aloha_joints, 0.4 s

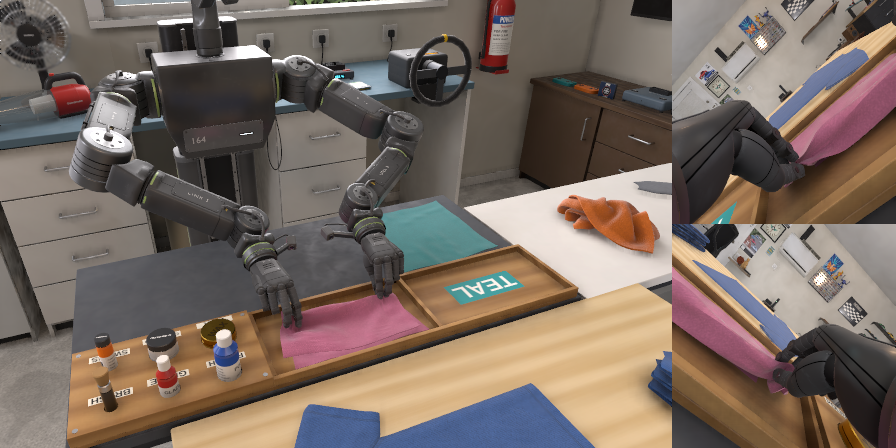R joints 87 15 -117 84 10 -59 110, 664 -9 29, 51 4 -86, 86 6 51, 0, tips 16 44 101, 22 53 107, 4 42 103, -8 36 47, -18 35 42. L joints 63 43 -81 94 2 -47 80, 667 172 37, 52 -3 -86, -85 6 -52, 0, tips 15 -21 104, 17 -33 102, 4 -31 101, -9 -36 47, -18 -35 42. Torso joints 638. Base. Camera 1345 -188 618, -81 32 -49, 37 93 -1
[1.093, 0.755, -1.405, 1.641, 0.030, -0.822, 1.405, 0.00, 0.015, -0.021, 0.104, 0.017, -0.033, 0.102, 0.004, -0.031, 0.101, -0.009, -0.036, 0.047, -0.018, -0.035, 0.042, 1.513, 0.268, -2.034, 1.466, 0.169, -1.027, 1.923, 0.00, 0.016, 0.044, 0.101, 0.022, 0.053, 0.107, 0.004, 0.042, 0.103, -0.008, 0.036, 0.047, -0.018, 0.035, 0.042, 0.638, 0.000, 0.000, 0.000]

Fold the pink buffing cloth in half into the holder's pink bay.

[1.090, 0.759, -1.404, 1.651, 0.028, -0.825, 1.406, 0.36, 0.013, -0.017, 0.105, 0.020, -0.060, 0.106, 0.005, -0.058, 0.105, -0.009, -0.034, 0.055, -0.017, -0.033, 0.050, 1.513, 0.273, -2.033, 1.481, 0.167, -1.037, 1.923, 0.42, 0.012, 0.014, 0.104, 0.020, 0.063, 0.105, 0.006, 0.064, 0.105, -0.008, 0.035, 0.052, -0.018, 0.033, 0.049, 0.638, 0.000, 0.000, 0.000]
